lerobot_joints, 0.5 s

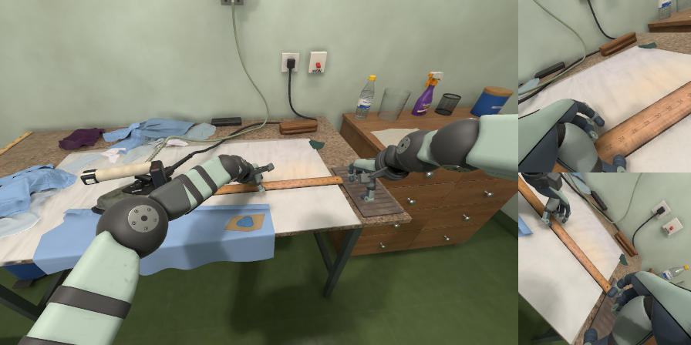R joints 170 26 2 115 19 -15 -23, 499 -302 994, -1 1 -100, 100 0 -1, 32, tips 13 8 92, 13 70 92, 5 36 62, -9 34 55. L joints 104 -8 51 43 28 -13 -6, 690 -93 870, 0 -47 -88, -100 -1 0, 30, tips 13 -10 96, 13 -68 96, 5 -37 61, -8 -34 54. Torso joints 620. Camera 140 -12 1365, 77 -10 -63, -12 -99 0
{"right_j1.pos": 170.4, "right_j2.pos": 25.8, "right_j3.pos": 1.6, "right_j4.pos": 114.8, "right_j5.pos": 19.3, "right_j6.pos": -15.3, "right_j7.pos": -23.1, "right_grip.pos": 40, "right_thumb_x.pos": 13.1, "right_thumb_y.pos": 8.2, "right_thumb_z.pos": 91.9, "right_index_x.pos": 12.8, "right_index_y.pos": 70.4, "right_index_z.pos": 92.0, "right_middle_x.pos": 5.1, "right_middle_y.pos": 36.1, "right_middle_z.pos": 62.0, "right_ring_x.pos": -8.5, "right_ring_y.pos": 33.6, "right_ring_z.pos": 55.4, "left_j1.pos": 104.0, "left_j2.pos": -8.4, "left_j3.pos": 50.9, "left_j4.pos": 43.4, "left_j5.pos": 27.6, "left_j6.pos": -13.5, "left_j7.pos": -6.2, "left_grip.pos": 37, "left_thumb_x.pos": 12.8, "left_thumb_y.pos": -10.2, "left_thumb_z.pos": 95.7, "left_index_x.pos": 13.0, "left_index_y.pos": -68.4, "left_index_z.pos": 96.3, "left_middle_x.pos": 4.9, "left_middle_y.pos": -36.9, "left_middle_z.pos": 61.1, "left_ring_x.pos": -8.4, "left_ring_y.pos": -33.9, "left_ring_z.pos": 54.0, "t1.pos": 620.1}

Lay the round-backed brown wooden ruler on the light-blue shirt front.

{"right_j1.pos": 170.4, "right_j2.pos": 25.8, "right_j3.pos": 1.6, "right_j4.pos": 114.8, "right_j5.pos": 19.3, "right_j6.pos": -15.3, "right_j7.pos": -23.1, "right_grip.pos": 41, "right_thumb_x.pos": 12.5, "right_thumb_y.pos": 8.0, "right_thumb_z.pos": 92.3, "right_index_x.pos": 12.3, "right_index_y.pos": 70.7, "right_index_z.pos": 91.7, "right_middle_x.pos": 5.1, "right_middle_y.pos": 36.1, "right_middle_z.pos": 62.1, "right_ring_x.pos": -8.5, "right_ring_y.pos": 33.3, "right_ring_z.pos": 56.0, "left_j1.pos": 102.8, "left_j2.pos": -8.6, "left_j3.pos": 50.4, "left_j4.pos": 42.9, "left_j5.pos": 26.8, "left_j6.pos": -13.1, "left_j7.pos": -6.5, "left_grip.pos": 46, "left_thumb_x.pos": 13.0, "left_thumb_y.pos": -5.7, "left_thumb_z.pos": 94.7, "left_index_x.pos": 13.0, "left_index_y.pos": -73.0, "left_index_z.pos": 95.4, "left_middle_x.pos": 4.9, "left_middle_y.pos": -36.8, "left_middle_z.pos": 62.9, "left_ring_x.pos": -8.4, "left_ring_y.pos": -34.2, "left_ring_z.pos": 56.0, "t1.pos": 620.1}
